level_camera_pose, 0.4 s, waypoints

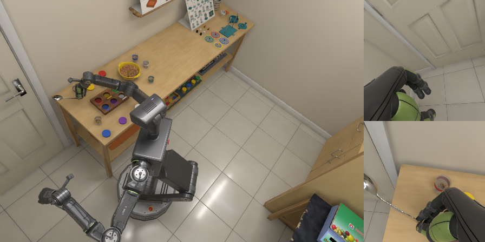R -477 1445 1036, -12 88 -46, -52 34 78, 0, tips 15 40 125, 22 51 126, 4 53 125, -12 48 122, -28 50 109. L -440 1387 332, 1 100 0, 96 -1 -27, 26, tips 15 -26 125, 24 -67 126, 6 -67 126, -10 -40 66, -21 -39 60. Base. Camera 1551, 15 83 53, 98 -18 0
R381861509488588454448534578000t500500500i500500500m500500500r500500500l500500500 L390847333501600500596499473026t500500500i500500500m500500500r500500500l500500500 B500500500

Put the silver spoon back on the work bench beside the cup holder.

R384867506477581446490553584000t503528487i496477488m500498499r501496498 Li500499500m500499500
